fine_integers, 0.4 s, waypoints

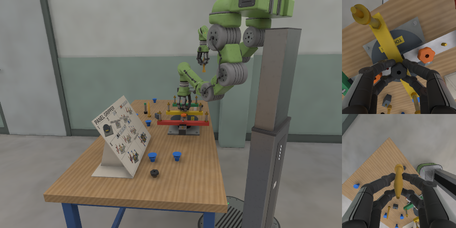R 604 -452 368, 0 0 -100, -100 7 0, 11, tips 19 -13 147, 18 13 147, -18 6 144, -18 -6 144. L 417 48 137, 0 0 -100, -13 99 0, 13, tips 19 14 145, 18 -15 145, -18 -14 145, -18 13 145. Base. Camera -398 1115 572, 62 -71 -33, -76 -65 -2
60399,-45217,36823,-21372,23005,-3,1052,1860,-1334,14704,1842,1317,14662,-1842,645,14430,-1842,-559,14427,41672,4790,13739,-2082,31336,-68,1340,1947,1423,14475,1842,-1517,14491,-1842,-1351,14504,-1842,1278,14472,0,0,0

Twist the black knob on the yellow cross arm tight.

60341,-45201,36876,-21371,23005,-16,0,1860,-415,14314,1942,-269,13974,-1842,41,14206,-1842,76,14137,41591,4874,13869,12787,28746,-39,0,1829,-892,13214,1842,1882,12501,-1842,1936,12517,-1842,-1947,12544,4,23,-3
